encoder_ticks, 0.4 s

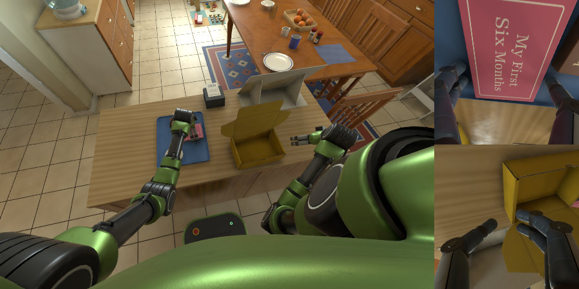R joints 49 -4 128 4 -89 -130, 401 -461 969, 45 30 -84, -11 95 28, 27, tips 0 -22 145, 12 22 146, -12 22 146. L joints -21 22 75 -9 -57 -154, 635 5 840, -1 -14 -99, 100 1 -1, 118, tips 0 68 146, 12 -67 147, -12 -67 147. Torso joints 653. Base. Head -12 61. Camera 97 -15 1641, 47 -10 -88, -20 -98 0
2603,2004,3500,2091,1030,566,27,0,-22,145,12,22,146,-12,22,146,1811,2294,2902,1945,1396,300,118,0,68,146,12,-67,147,-12,-67,147,653,0,0,2048,1914,2745

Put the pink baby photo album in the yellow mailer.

2602,2005,3500,2090,1030,566,27,0,-22,145,12,22,146,-12,22,146,1811,2292,2903,1944,1402,301,101,0,60,146,12,-58,147,-12,-57,147,653,0,0,2048,1912,2745
